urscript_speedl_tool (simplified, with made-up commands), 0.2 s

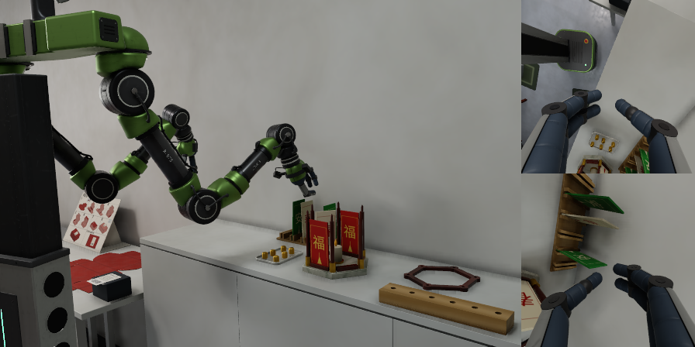R 165 286 1648, 50 60 63, 8 -76 65, 16, tips 0 -17 146, 12 16 146, -12 16 146. L -277 260 1754, -6 100 -8, 42 9 90, 19, tips 0 19 145, 12 -18 147, -12 -18 146. Base. Camera 509, 0 14 99, 100 3 0

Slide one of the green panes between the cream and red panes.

right: speedl(in_tool([-0.044, 0.001, 0.080, 0.59, 0.47, -1.31]), a=5)
right: rq_move(223)
right: set_thumb([0.000, 0.000, 0.000])
right: set_index([0.000, 0.000, 0.000])
right: set_middle([0.000, 0.000, 0.000])
left: speedl(in_tool([0.000, 0.000, 0.000, 0.00, 0.00, 0.00]), a=5)
left: rq_move(216)
left: set_thumb([0.000, 0.000, 0.000])
left: set_index([0.000, 0.000, 0.000])
left: set_middle([0.000, 0.000, 0.000])
set_base([0.000, 0.000, 0.00])
